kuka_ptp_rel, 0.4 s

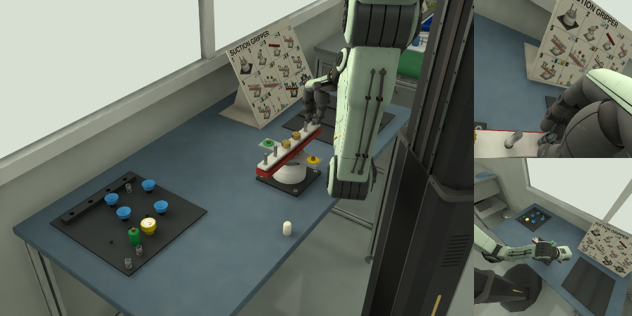R joints 104 3 121 19 -90 -25, 47 -469 157, 1 -1 -100, 29 -96 1, 16, tips 20 38 148, 31 72 150, 9 73 150, -13 50 71. Torso joints 737. Base. Camera 411 812 916, -8 -82 -57, -100 10 -1

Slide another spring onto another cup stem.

PTP_REL {A1 -2.45, A2 2.68, A3 4.75, A4 1.77, A5 -7.55, A6 0.36}
GRIP(20.3)
SET_thumb({thumb_x -0.2, thumb_y -1.0, thumb_z 0.0})
SET_index({index_x 0.0, index_y 2.0, index_z 0.0})
SET_middle({middle_x 0.0, middle_y 1.1, middle_z 0.0})
SET_ring({ring_x 0.0, ring_y -1.2, ring_z 5.8})
